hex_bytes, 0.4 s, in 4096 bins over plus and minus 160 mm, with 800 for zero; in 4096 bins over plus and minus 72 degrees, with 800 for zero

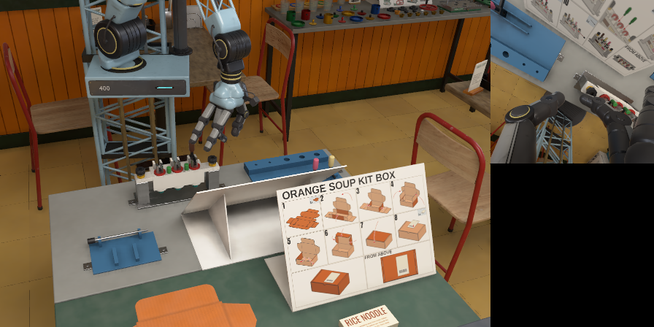R -23 789 1365, -1 100 -2, -67 -2 -75, 26, tips 0 -26 175, 30 125 157, 0 24 178, -30 124 157. Base. Camera 1786, 2 55 83, 100 -3 0

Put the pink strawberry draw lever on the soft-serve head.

A1A5AF8A580B80A641D32800800800800800800800800800800800800800800800
